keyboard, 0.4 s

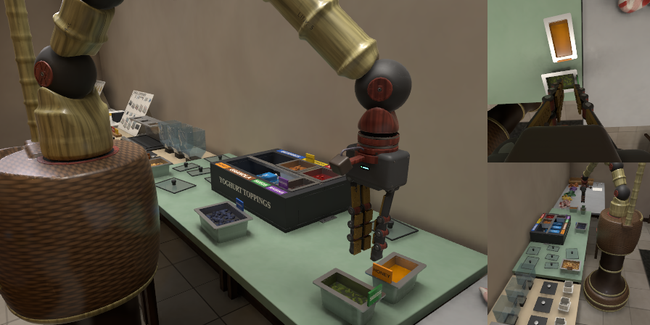R 211 339 588, 0 100 2, 54 2 -84, 23. Base. Camera 491, -1 29 96, 100 3 0

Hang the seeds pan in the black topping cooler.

> d8 f34 s24 q5
